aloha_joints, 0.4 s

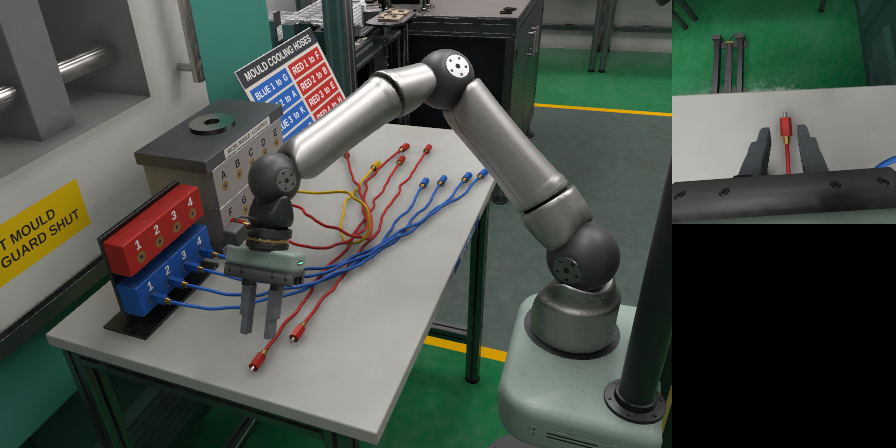R joints 23 43 79 98 -27 51 -34, 471 356 61, -1 50 -87, 100 2 0, 29. Torso joints 349. Base. Camera 47 943 664, 37 -77 -52, -92 -39 -8
[0.395, 0.756, 1.382, 1.711, -0.473, 0.885, -0.590, 0.26, 0.349, 0.000, 0.000, 0.000]

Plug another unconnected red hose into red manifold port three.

[0.348, 0.777, 1.307, 1.760, -0.509, 0.786, -0.556, 0.26, 0.349, 0.000, 0.000, 0.000]
